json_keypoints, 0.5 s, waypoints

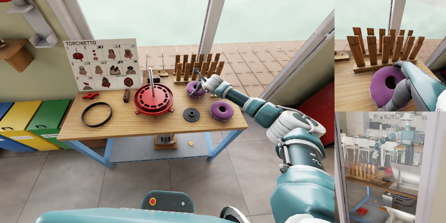R 723 -140 55, 21 42 -88, 89 -45 0, 96, tips 15 -17 119, 22 120 115, 3 121 116, -13 119 114, -28 111 97. Base. Camera 128 1 630, 58 4 -82, 6 -100 0
{"arm": {"points": [697.4, -190.0, 160.4, 671.2, -113.3, 54.6, 774.5, -166.0, 54.4], "thumb": [15.2, -16.9, 119.1], "index": [22.2, 120.2, 115.2], "middle": [3.2, 121.2, 115.6], "ring": [-13.0, 118.6, 114.0], "little": [-27.9, 111.1, 97.4]}, "base": [0.0, 0.0, 0.000]}

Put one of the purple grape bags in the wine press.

{"arm": {"points": [689.9, -156.0, 276.4, 652.6, -84.0, 170.6, 763.1, -119.4, 171.1], "thumb": [14.9, 14.4, 125.1], "index": [20.5, 99.4, 122.4], "middle": [5.2, 109.2, 118.6], "ring": [-11.0, 112.8, 116.0], "little": [-28.4, 112.7, 96.0]}}
